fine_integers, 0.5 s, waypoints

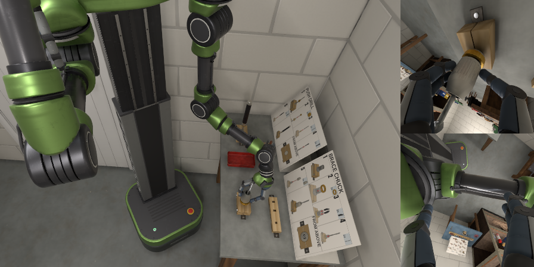R 214 -266 1704, 0 0 -100, 100 0 0, 126, tips 0 -75 146, 12 74 147, -12 74 147. L 444 267 896, 3 -62 -79, 77 52 -38, 44, tips 0 30 144, 12 -28 146, -12 -33 147. Camera 796 -236 2034, -53 34 -78, 49 87 4
21357,-26566,170434,-22203,-22203,9,12610,0,-7484,14559,1151,7362,14675,-1152,7362,14675,44389,26672,89554,11444,24627,-8304,4376,0,3042,14408,1152,-2829,14641,-1151,-3259,14684

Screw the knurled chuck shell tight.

21240,-26564,170451,-22214,-22192,6,12610,0,-7483,14560,1151,7360,14675,-1152,7360,14675,44332,26675,89598,11830,24459,-8438,5237,0,3487,14505,1152,-3421,14634,-1152,-3566,14684
